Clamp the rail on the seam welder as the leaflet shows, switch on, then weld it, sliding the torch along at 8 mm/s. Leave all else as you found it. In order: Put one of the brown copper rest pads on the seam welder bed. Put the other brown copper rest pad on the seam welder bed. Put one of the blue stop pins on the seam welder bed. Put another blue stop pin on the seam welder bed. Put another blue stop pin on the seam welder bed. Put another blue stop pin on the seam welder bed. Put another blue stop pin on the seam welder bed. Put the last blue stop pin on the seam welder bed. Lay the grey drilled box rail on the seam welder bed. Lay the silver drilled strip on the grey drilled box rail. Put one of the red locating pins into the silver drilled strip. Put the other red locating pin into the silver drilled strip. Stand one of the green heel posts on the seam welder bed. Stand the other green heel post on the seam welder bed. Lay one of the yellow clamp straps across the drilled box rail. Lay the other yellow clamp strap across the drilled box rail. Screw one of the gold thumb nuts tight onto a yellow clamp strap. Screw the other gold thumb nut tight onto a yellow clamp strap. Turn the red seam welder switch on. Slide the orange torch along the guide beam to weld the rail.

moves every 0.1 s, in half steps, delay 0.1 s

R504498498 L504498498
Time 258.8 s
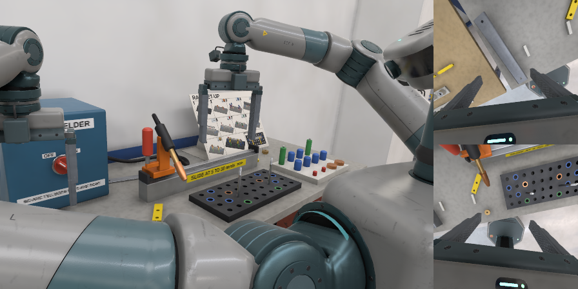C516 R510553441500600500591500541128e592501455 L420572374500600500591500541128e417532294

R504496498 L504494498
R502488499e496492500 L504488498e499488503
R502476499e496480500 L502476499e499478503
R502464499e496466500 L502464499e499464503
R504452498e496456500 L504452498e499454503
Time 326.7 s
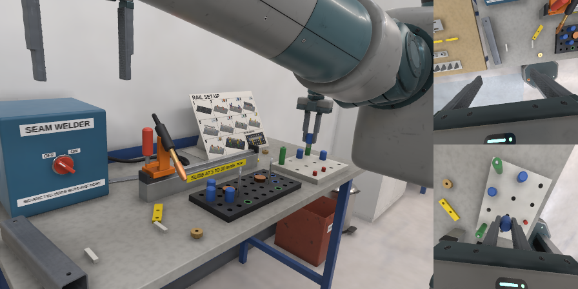C516 R596581552500600500581500442027e680503550 L446514380500600500571500571128e472475304

R377494419501500502500e360500536
R377496419e356504528
R379496418e350502520
R380496420
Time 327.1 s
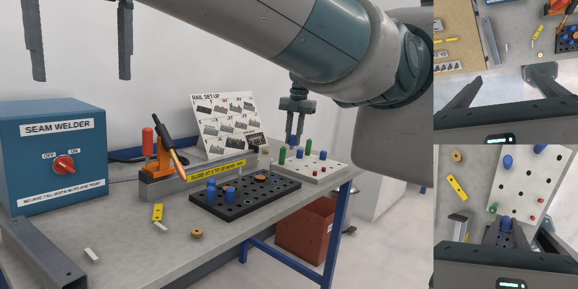C516 R573581537501600500581500442027e652503558 L446514380500600500571500571128e472475304

R381498421
R390506426
R405522434
R427542448
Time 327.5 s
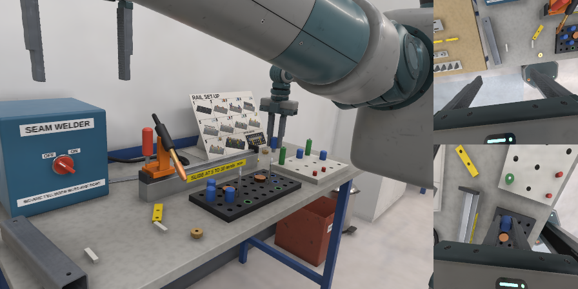C516 R554582524501600500581500442027e628505557 L446514380500600500571500571128e472475304

R448562465
R470572479e457542489
R486574489e476542491
R497558495e488530494
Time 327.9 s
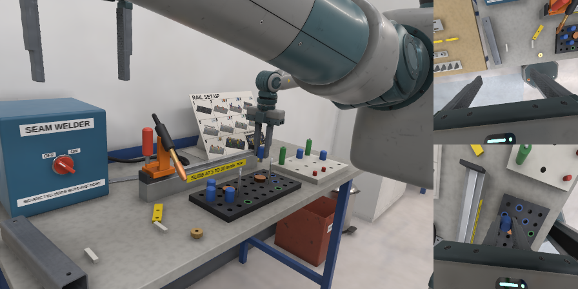C516 R545590518501600500581500442027e620510556 L446514380500600500571500571128e472475304

R501536497
hold
hold
hold
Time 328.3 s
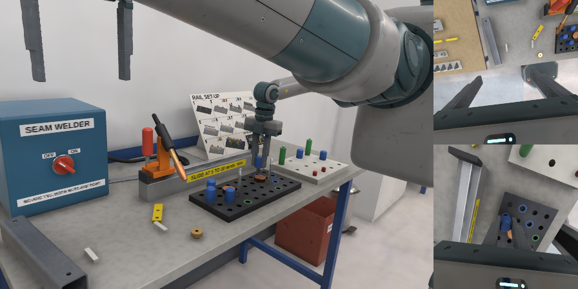C516 R544598518500600500581500442027e619513555 L446514380500600500571500571128e472475304

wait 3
R504496500
hold
hold
R503504501
R503512501
R503518501
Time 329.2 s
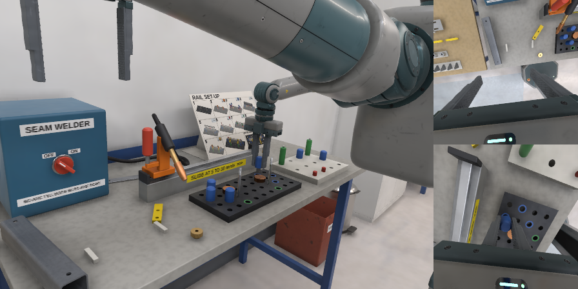C516 R544598518500600500581500442027e619514555 L446514380500600500571500571128e472475304

R502518499
R502516499
R502518499
R504522500
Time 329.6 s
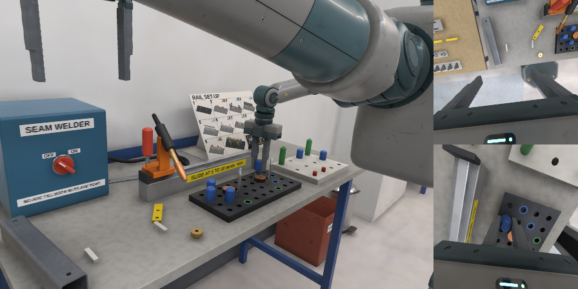C516 R544601518500600500582500442027e619516555 L446514380500600500571500571128e472475304

R504522500
R504516500
hold
hold
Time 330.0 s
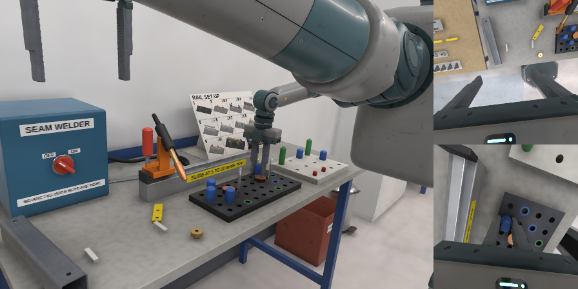C516 R544605518500600500581500442027e619518555 L446514380500600500571500571128e472475304

hold
hold
R504500500500500500517
hold
hold
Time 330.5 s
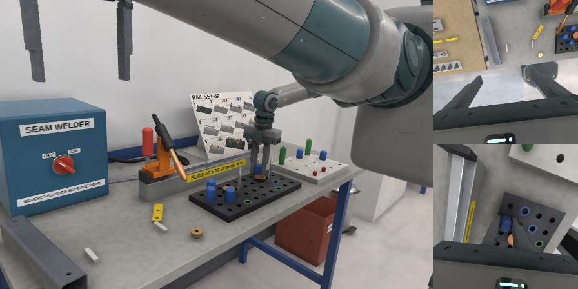C516 R544605518500600500581500442044e619518555 L446514380500600500571500571128e472475304

hold
R502486499
R502464499
R502442499
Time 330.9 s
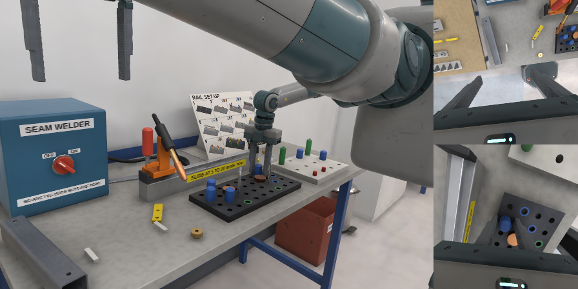C516 R545605518500600500581500442044e619518555 L446514380500600500571500571128e472475304

R503430501
R504416500
R504400503e503442505
R515396513e517438508
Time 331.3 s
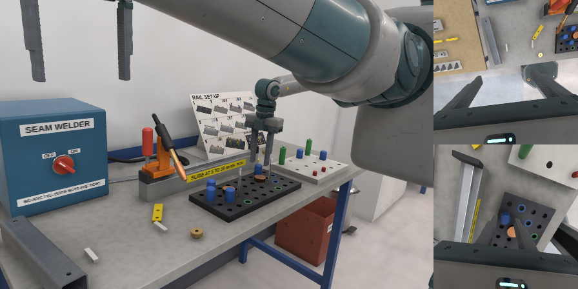C516 R545593518500600500581501442044e620512556 L446514380500600500571500571128e472475304

R533412533e540442510
R560442556
R580472580
R596492594
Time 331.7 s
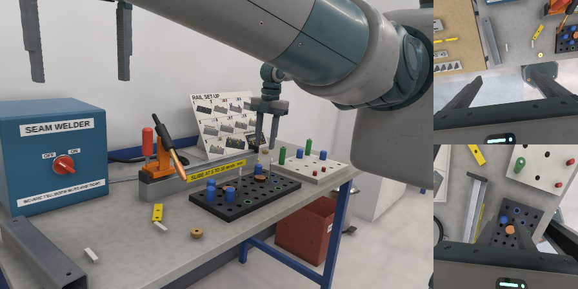C516 R550580524500600500581501442044e626503557 L446515380500600500571500571128e472476304

R602506602
R604510603
R602510604e619502490
R604510603e610498485
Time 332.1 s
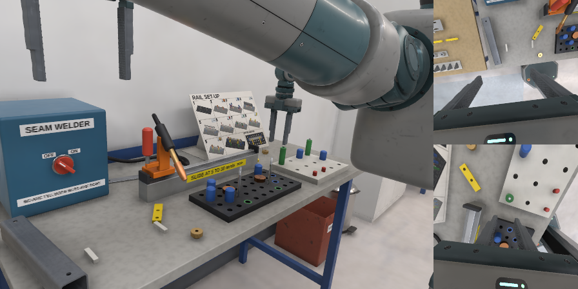C516 R568581543499600500582500442044e652504558 L446514380500600500571500571128e472476304

R603508606e604498482
R605510605e596502479
R605510605e591500477
R600514599
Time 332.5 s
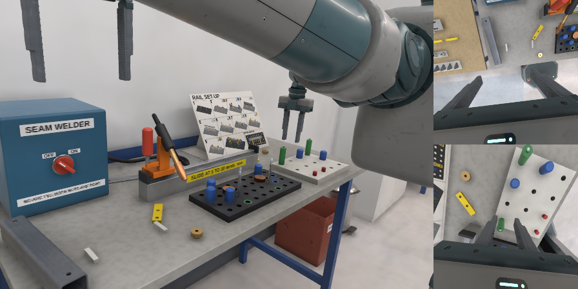C516 R583582558499600500582500442044e665503555 L446514380500600500571500571128e472475304

R591522590
R571532570
R546546545
R524544522
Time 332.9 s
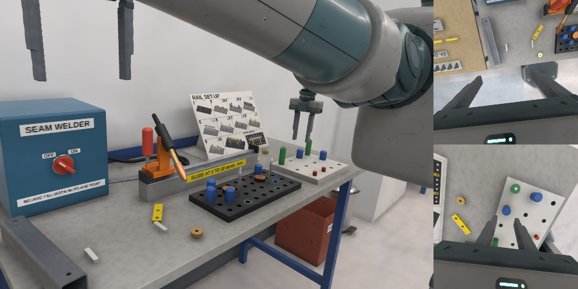C516 R597587573500600499581500442044e678504551 L446514380500600500571500571128e472475304

R508530507
hold
hold
hold
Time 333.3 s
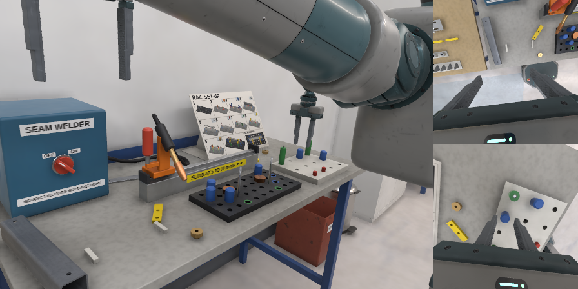C516 R598591574500600500581500442044e678506551 L446514380500600500571500571128e472475304

hold
hold
R499498498
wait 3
R499516498
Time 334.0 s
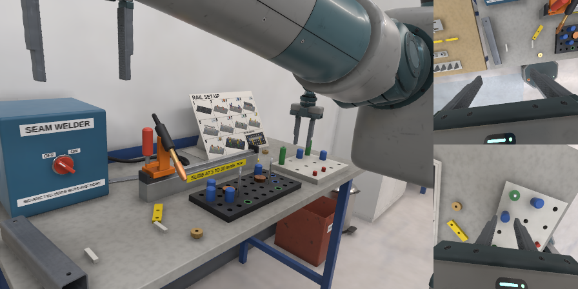C516 R598591574500600500581500442044e678506551 L446514380500600500571500571128e472475304

R497536499
R497552499
R500554500
R502552499500500500500
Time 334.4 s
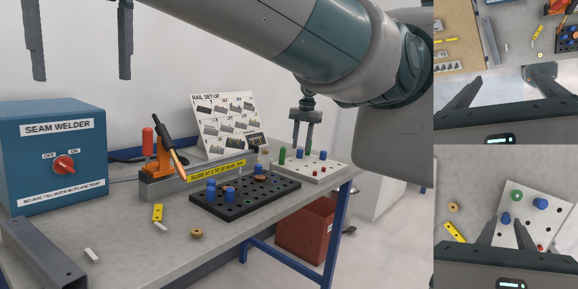C516 R597597574500600500581500442044e677507551 L446514380500600500571500571128e472475304

R504546498
R501532497
hold
hold
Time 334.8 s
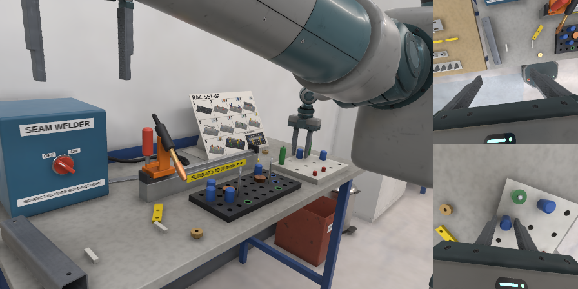C516 R597605574500600500582500442044e675511552 L446514380500600500571500571128e472475304

hold
hold
R502498499500500500460
R502498499500500500460
R502498499500500500464
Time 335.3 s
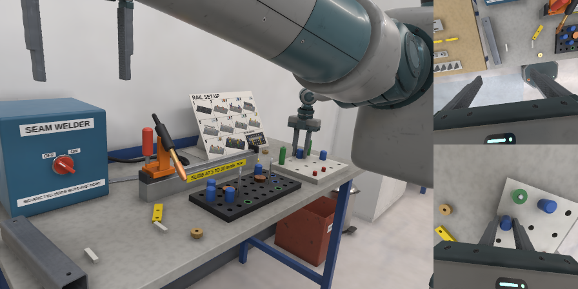C516 R597605574500600500581500442027e675511552 L446514380500600500571500571128e472475304

hold
R502490499
R502476499
R502460499e504480500
R502448499
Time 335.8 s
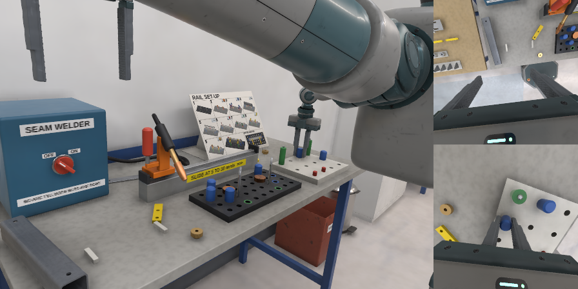C516 R597603574500600500582500442027e676510552 L446514381500600500571500571128e472475304

R501442488
R499438470
R497446437
R494462403
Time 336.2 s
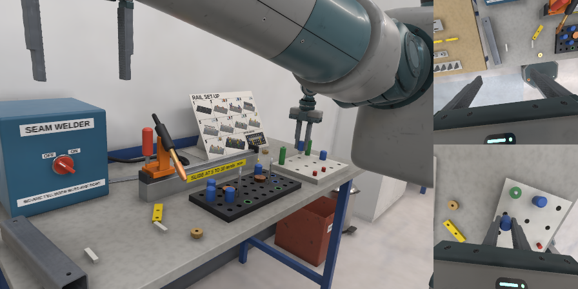C516 R597594572500600500582500442027e677507551 L446514380500600500571500571128e472475304

R487478380
R472488371
R455492373e455500517
R437496377
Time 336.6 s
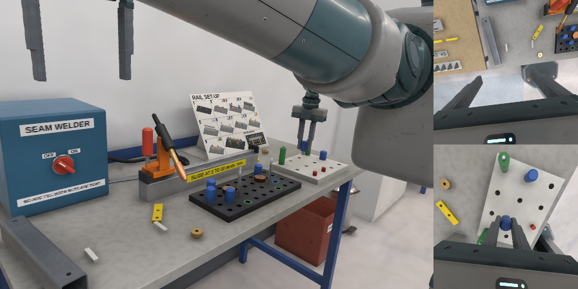C516 R594590553500600501581500442027e679506551 L446514380500600500571500571128e472475304

R425496383
R417498385
R416498387
R416498387e373514521
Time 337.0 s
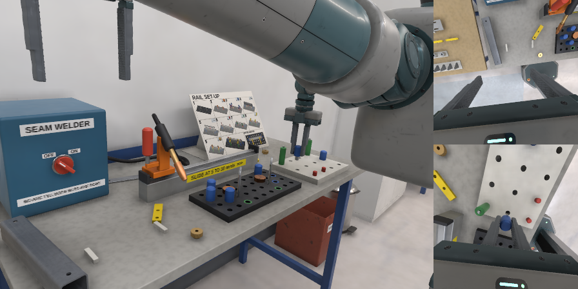C516 R580590532500600500581500442027e660508556 L446514380500600500571500571128e472475304

R414496388e363512514
R413496386e355512507
R418502393e358516499
R427512402e370524491
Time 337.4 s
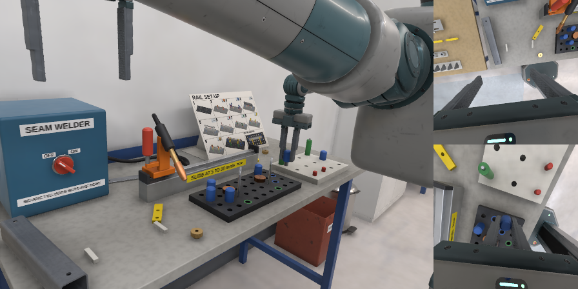C516 R567590515500600500581500442027e643509558 L446514380500600500571500571128e472475304

R444526425e402530489
R467540454e439534489
R486540480e472530491
R499528494e491520495
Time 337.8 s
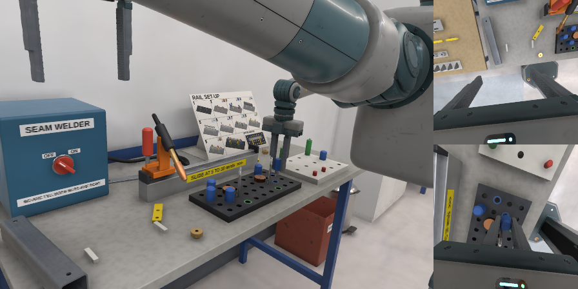C516 R558595504501600500581499442027e624514556 L446514380500600500571500571128e472475304

Re497506499
hold
hold
hold
